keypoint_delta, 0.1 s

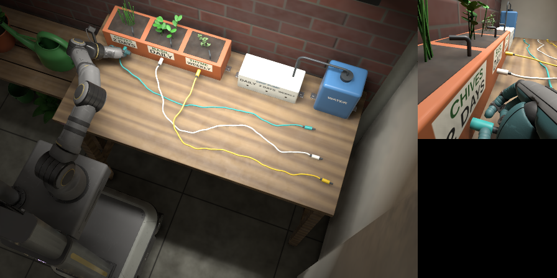R -361 1682 1077, 27 75 60, 91 -1 -41, 8, tips 11 25 89, 15 52 92, 6 38 53. Base. Camera 2570, -1 93 38, 100 1 0

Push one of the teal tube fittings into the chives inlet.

R486464479507497503524497487t501493501i499509499m500499506 B500500500
